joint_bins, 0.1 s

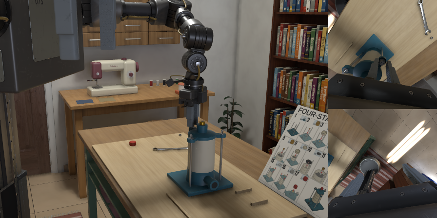R joints -19 135 28 111 -73 39 136, 425 -434 537, 0 0 -100, 0 -100 0, 110. L joints 90 45 -110 113 -72 -7 135, 456 313 211, 0 1 -100, 37 93 1, 22. Torso joints 930. Base. Camera 622 -880 579, -21 94 -26, 98 22 0

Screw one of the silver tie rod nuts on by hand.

128 128 128 128 128 128 128 255 128 128 128 128 128 128 128 50 128 128 128 128
